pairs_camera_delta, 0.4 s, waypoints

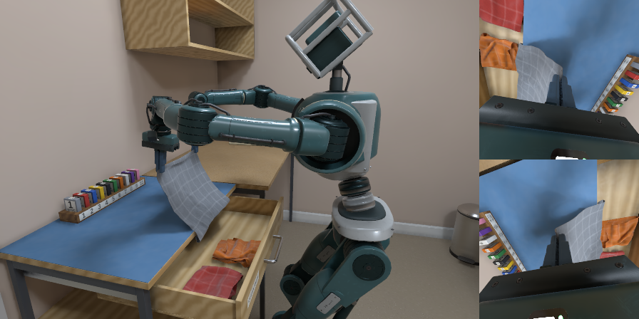R -188 -42 1238, -10 95 30, 95 18 -24, 2. L -264 30 980, -10 94 31, -96 -18 24, 2. Base. Camera 1303, -2 -96 -27

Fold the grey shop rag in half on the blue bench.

R: position x=-51 y=+18 z=+22 rotation rx=+2.2 ry=-1.3 rz=+5.9 grip=-2 | L: position x=-51 y=+19 z=+20 rotation rx=+1.4 ry=-1.7 rz=+6.1 grip=-2 | base forward=+0 left=+0 turn_left=+0.0
